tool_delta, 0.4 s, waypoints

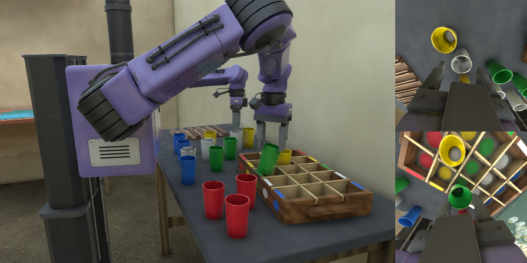R 210 240 786, 0 100 0, 81 0 -58, 53. L 163 267 1197, 0 100 0, -18 0 -98, 74. Base. Camera 384, -1 24 97, 100 3 0

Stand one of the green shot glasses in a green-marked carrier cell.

R500507541500500500498 L501501546 B500500500
